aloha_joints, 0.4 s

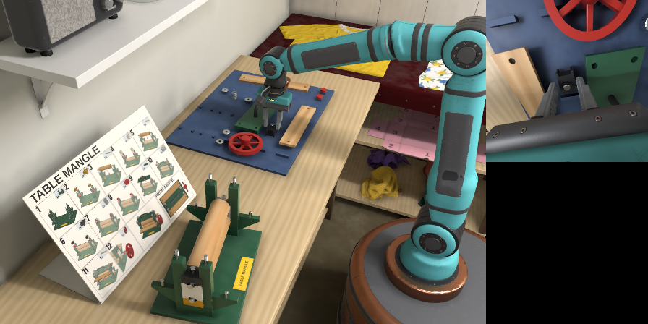R joints 11 2 111 0 66 80, 642 -113 49, 0 0 -100, 100 -1 0, 33. Base. Camera 299 1205 934, 25 -75 -61, -94 -33 1
[0.192, 0.038, 1.943, 0.002, 1.154, 1.390, 0.30, 0.000, 0.000, 0.000]

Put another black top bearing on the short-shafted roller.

[0.193, 0.039, 1.946, 0.002, 1.150, 1.389, 0.00, 0.000, 0.000, 0.000]
